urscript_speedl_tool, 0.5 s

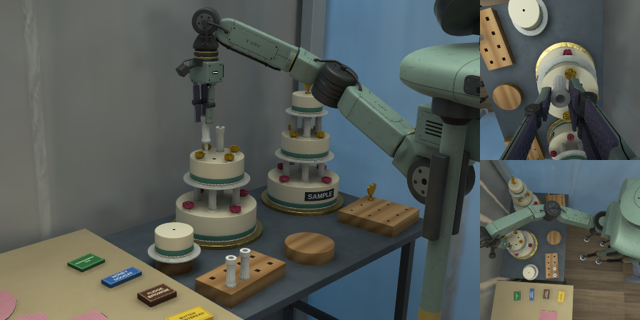R -83 379 1612, 0 100 -1, -60 1 80, 23. Base. Camera 727, 1 30 96, 100 -2 0

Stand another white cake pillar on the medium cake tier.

speedl(in_tool([-0.048, 0.082, 0.038, 0.00, 0.00, 0.00]), a=5)
rq_move(207)
set_base([0.000, 0.000, 0.000])
